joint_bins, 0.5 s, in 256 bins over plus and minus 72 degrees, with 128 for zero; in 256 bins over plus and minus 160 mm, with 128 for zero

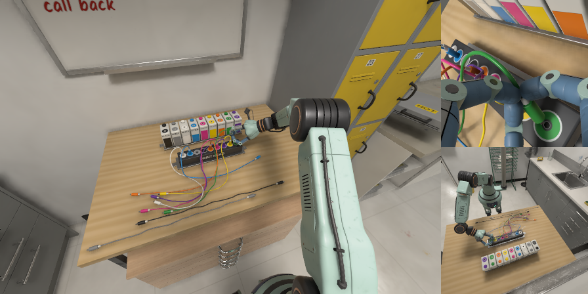R joints 25 49 75 72 70 34, 646 -71 99, 43 75 -49, 6 -57 -82, 2, tips 0 -2 132, 11 8 132, -10 5 131. Torso joints 291. Base. Camera 49 184 647, 68 -23 -70, -32 -95 0

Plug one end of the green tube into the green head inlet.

128 130 128 128 126 125 0 128 128 128 129 128 128 127 128 129 128 128 128 128
